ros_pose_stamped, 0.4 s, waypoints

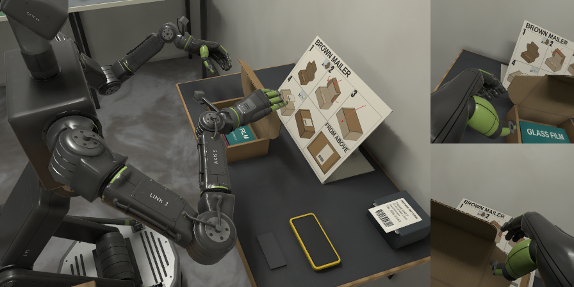R 558 -100 219, 67 33 -67, 72 -6 69, 54, tips 16 19 124, 21 95 127, 4 81 125, -13 86 122, -27 101 104. L 557 205 164, 17 -83 -53, -98 -21 2, 52, tips 15 -13 125, 21 -80 125, 4 -80 126, -13 -81 122, -27 -83 109. Base. Camera 98 -791 897, 28 64 -71, 92 -40 0
right_pose: {position: {x: 0.5580, y: -0.1004, z: 0.2192}, orientation: {x: 0.622, y: 0.668, z: 0.381, w: 0.147}}
right_gripper: {position: 0.0544}
right_thumb: {thumb_x: 0.0157, thumb_y: 0.0187, thumb_z: 0.1241}
right_index: {index_x: 0.0205, index_y: 0.0948, index_z: 0.1271}
right_middle: {middle_x: 0.0040, middle_y: 0.0815, middle_z: 0.1248}
right_ring: {ring_x: -0.0125, ring_y: 0.0861, ring_z: 0.1218}
right_little: {little_x: -0.0275, little_y: 0.1015, little_z: 0.1038}
left_pose: {position: {x: 0.5573, y: 0.2050, z: 0.1643}, orientation: {x: 0.682, y: -0.547, z: 0.373, w: 0.310}}
left_gripper: {position: 0.0522}
left_thumb: {thumb_x: 0.0153, thumb_y: -0.0130, thumb_z: 0.1245}
left_index: {index_x: 0.0207, index_y: -0.0801, index_z: 0.1255}
left_middle: {middle_x: 0.0037, middle_y: -0.0804, middle_z: 0.1256}
left_ring: {ring_x: -0.0125, ring_y: -0.0808, ring_z: 0.1216}
left_little: {little_x: -0.0273, little_y: -0.0827, little_z: 0.1093}
base: {forward: 0.0000, left: 0.0000, turn_left: 0.000}

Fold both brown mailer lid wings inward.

right_pose: {position: {x: 0.5777, y: -0.1237, z: 0.2234}, orientation: {x: 0.680, y: 0.610, z: 0.406, w: 0.025}}
right_gripper: {position: 0.0516}
right_thumb: {thumb_x: 0.0152, thumb_y: 0.0173, thumb_z: 0.1242}
right_index: {index_x: 0.0205, index_y: 0.0848, index_z: 0.1252}
right_middle: {middle_x: 0.0043, middle_y: 0.0800, middle_z: 0.1248}
right_ring: {ring_x: -0.0125, ring_y: 0.0807, ring_z: 0.1218}
right_little: {little_x: -0.0276, little_y: 0.0848, little_z: 0.1093}
left_pose: {position: {x: 0.5577, y: 0.2054, z: 0.1639}, orientation: {x: 0.682, y: -0.547, z: 0.373, w: 0.310}}
left_gripper: {position: 0.0525}
left_thumb: {thumb_x: 0.0153, thumb_y: -0.0136, thumb_z: 0.1247}
left_index: {index_x: 0.0207, index_y: -0.0799, index_z: 0.1255}
left_middle: {middle_x: 0.0037, middle_y: -0.0800, middle_z: 0.1255}
left_ring: {ring_x: -0.0126, ring_y: -0.0806, ring_z: 0.1215}
left_little: {little_x: -0.0273, little_y: -0.0833, little_z: 0.1087}
base: {forward: 0.0001, left: -0.0003, turn_left: 0.000}
